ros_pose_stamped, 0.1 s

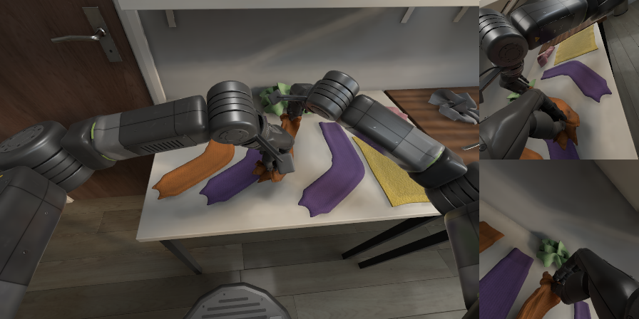R 620 -212 91, 25 -2 -97, 96 -8 26, 0, tips 16 35 124, 21 49 125, 4 47 125, -12 47 122, -28 49 109. L 430 -116 90, 0 0 -100, -52 85 0, 0, tips 14 -40 125, 22 -51 126, 4 -50 125, -12 -47 122, -27 -49 109. Base. Head -5 42. Camera 164 -9 467, 61 -6 -79, -9 -100 1
right_pose: {position: {x: 0.6196, y: -0.2117, z: 0.0913}, orientation: {x: 0.731, y: 0.671, z: 0.088, w: 0.094}}
right_gripper: {position: 0.0000}
right_thumb: {thumb_x: 0.0157, thumb_y: 0.0350, thumb_z: 0.1240}
right_index: {index_x: 0.0212, index_y: 0.0487, index_z: 0.1251}
right_middle: {middle_x: 0.0040, middle_y: 0.0471, middle_z: 0.1252}
right_ring: {ring_x: -0.0124, ring_y: 0.0469, ring_z: 0.1220}
right_little: {little_x: -0.0279, little_y: 0.0486, little_z: 0.1088}
left_pose: {position: {x: 0.4303, y: -0.1161, z: 0.0904}, orientation: {x: 0.270, y: -0.963, z: 0.000, w: 0.001}}
left_gripper: {position: 0.0000}
left_thumb: {thumb_x: 0.0144, thumb_y: -0.0405, thumb_z: 0.1247}
left_index: {index_x: 0.0218, index_y: -0.0512, index_z: 0.1260}
left_middle: {middle_x: 0.0042, middle_y: -0.0504, middle_z: 0.1255}
left_ring: {ring_x: -0.0124, ring_y: -0.0467, ring_z: 0.1220}
left_little: {little_x: -0.0271, little_y: -0.0490, little_z: 0.1087}
base: {forward: 0.0000, left: 0.0000, turn_left: 0.000}
head: {pan: -0.087, tilt: 0.732}

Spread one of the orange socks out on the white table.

right_pose: {position: {x: 0.6247, y: -0.1858, z: 0.1021}, orientation: {x: 0.728, y: 0.668, z: 0.106, w: 0.112}}
right_thumb: {thumb_x: 0.0189, thumb_y: 0.0636, thumb_z: 0.1117}
right_index: {index_x: 0.0190, index_y: 0.0313, index_z: 0.1169}
right_middle: {middle_x: 0.0048, middle_y: 0.0398, middle_z: 0.1209}
right_ring: {ring_x: -0.0124, ring_y: 0.0468, ring_z: 0.1220}
right_little: {little_x: -0.0278, little_y: 0.0485, little_z: 0.1087}
left_pose: {position: {x: 0.4355, y: -0.0912, z: 0.1012}, orientation: {x: 0.270, y: -0.963, z: 0.000, w: 0.001}}
left_thumb: {thumb_x: 0.0185, thumb_y: -0.0715, thumb_z: 0.1096}
left_index: {index_x: 0.0190, index_y: -0.0316, index_z: 0.1170}
left_middle: {middle_x: 0.0049, middle_y: -0.0409, middle_z: 0.1205}
left_ring: {ring_x: -0.0124, ring_y: -0.0475, ring_z: 0.1219}
left_little: {little_x: -0.0270, little_y: -0.0490, little_z: 0.1087}
base: {forward: 0.0000, left: 0.0001, turn_left: 0.000}
